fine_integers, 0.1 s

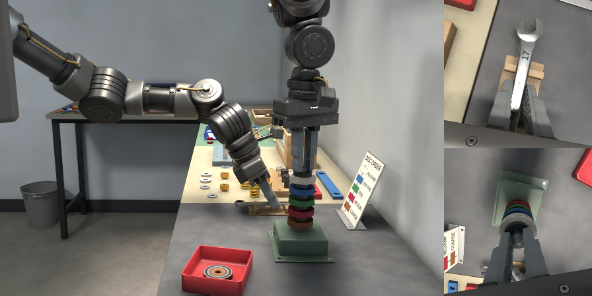R 610 -83 164, 0 0 -100, -99 11 0, 14. L 681 90 24, 43 -24 -87, -48 -88 0, 15. Base. Camera 69 -689 384, 50 83 -23, 86 -52 1
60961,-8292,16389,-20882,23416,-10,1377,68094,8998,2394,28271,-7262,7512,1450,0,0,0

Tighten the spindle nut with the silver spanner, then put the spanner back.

60980,-8287,16418,-13640,28260,-25,0,68099,9001,2386,28272,-7271,7497,24,1,0,0
